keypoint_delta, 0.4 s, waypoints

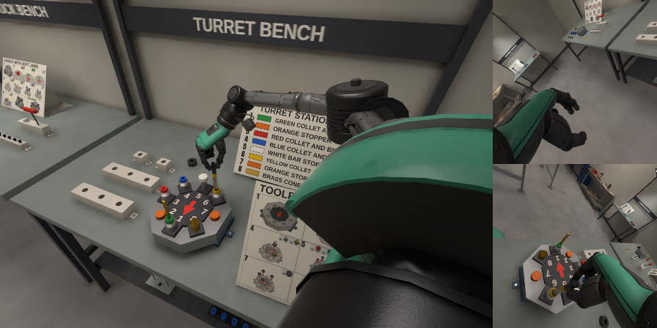R -101 462 576, 1 100 0, -93 1 -36, 3, tips 15 33 124, 16 57 126, 7 45 63, -10 43 56, -22 41 51. L -607 231 -119, 0 100 -1, 79 -1 -62, 43, tips 15 -17 125, 24 -76 125, 6 -76 125, -10 -41 66, -22 -39 59. Base. Head -51 38. Camera 678, 0 62 79, 100 0 0

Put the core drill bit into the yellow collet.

R500504500496500499504500501t502512496i502487495m500500500r500500500l501499501 L500500499501501501501501501t500500500m500500500r500500500l501500500 B500500500
